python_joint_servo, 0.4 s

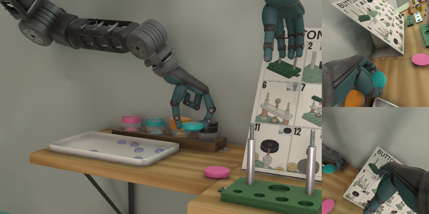R joints -25 133 -3 133 37 -18 87, 443 -293 251, 0 0 -100, 95 30 0, 96, tips 15 -12 123, 21 106 124, 4 106 125, -13 107 122. L joints 48 21 -86 103 19 -65 57, 431 -72 79, -1 1 -100, -85 52 1, 43, tips 15 -17 124, 25 -77 125, 6 -74 125, -10 -42 56. Torso joints 518. Camera -366 -847 312, 66 73 -17, 74 -67 0
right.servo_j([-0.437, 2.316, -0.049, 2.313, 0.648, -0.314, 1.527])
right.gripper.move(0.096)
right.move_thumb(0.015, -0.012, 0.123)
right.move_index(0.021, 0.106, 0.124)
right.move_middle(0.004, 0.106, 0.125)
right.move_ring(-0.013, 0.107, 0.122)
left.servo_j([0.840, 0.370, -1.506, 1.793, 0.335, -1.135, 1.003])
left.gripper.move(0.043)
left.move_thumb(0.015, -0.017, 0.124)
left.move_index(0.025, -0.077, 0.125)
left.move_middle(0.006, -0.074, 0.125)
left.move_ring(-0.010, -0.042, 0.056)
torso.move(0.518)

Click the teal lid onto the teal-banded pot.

left.servo_j([0.887, 0.580, -1.474, 1.921, 0.467, -1.041, 0.861])
left.gripper.move(0.028)
left.move_thumb(0.019, -0.059, 0.109)
left.move_index(0.022, -0.053, 0.119)
left.move_middle(0.005, -0.054, 0.117)
